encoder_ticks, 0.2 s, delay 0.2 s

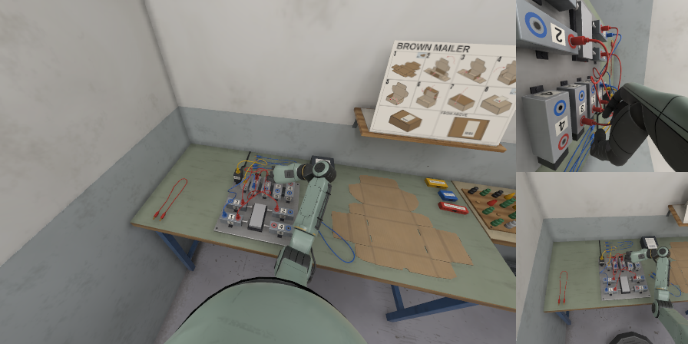R joints 19 30 86 56 -94 -126, 733 -22 98, 73 19 -65, -26 97 -1, 14, tips 22 33 129, 23 80 130, 7 52 89, -13 49 80. Torso joints 634. Base. Head 7 46. Camera 110 9 755, 69 8 -72, 11 -99 0
2262,2385,3021,2690,978,618,14,22,33,129,23,80,130,7,52,89,-13,49,80,634,0,0,2048,2123,2570

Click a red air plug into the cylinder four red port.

2244,2375,3150,2683,910,746,14,23,32,129,23,80,130,7,52,89,-13,49,80,634,0,0,2048,2123,2571
